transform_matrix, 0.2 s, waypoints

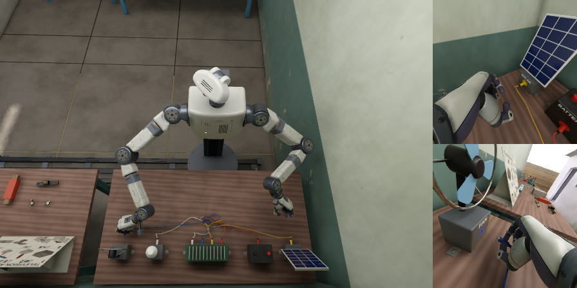R 627 -511 39, 38 -21 -90, 3 -97 24, 0, tips 20 35 106, 19 55 108, 7 45 62, -10 44 56, -22 42 51. L 554 366 147, 56 -11 -82, -20 -98 0, 11, tips 17 -28 106, 18 -66 108, 7 -43 74, -10 -40 66, -22 -39 59. Base. Camera 735 -45 1518, -41 3 -91, 1 100 4
right matrix: 0.924 0.026 0.382 0.627 0.114 -0.971 -0.209 -0.511 0.365 0.236 -0.900 0.039; gripper: 0.000; thumb: 0.020 0.035 0.106; index: 0.019 0.055 0.108; middle: 0.007 0.045 0.062; ring: -0.010 0.044 0.056; little: -0.022 0.042 0.051
left matrix: 0.802 -0.198 0.564 0.554 -0.162 -0.980 -0.114 0.366 0.575 0.000 -0.818 0.147; gripper: 0.011; thumb: 0.017 -0.028 0.106; index: 0.018 -0.066 0.108; middle: 0.007 -0.043 0.074; ring: -0.010 -0.040 0.066; little: -0.022 -0.039 0.059
base: 0.000 0.000 0.000

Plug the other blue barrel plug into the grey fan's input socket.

right matrix: 0.930 -0.043 0.366 0.636 0.051 -0.968 -0.244 -0.517 0.365 0.245 -0.898 0.036; thumb: 0.021 0.052 0.096; index: 0.022 0.039 0.097; ring: -0.010 0.043 0.055
left matrix: 0.802 -0.198 0.564 0.554 -0.161 -0.980 -0.115 0.367 0.576 0.001 -0.818 0.147; gripper: 0.012; middle: 0.007 -0.043 0.073; little: -0.021 -0.039 0.060
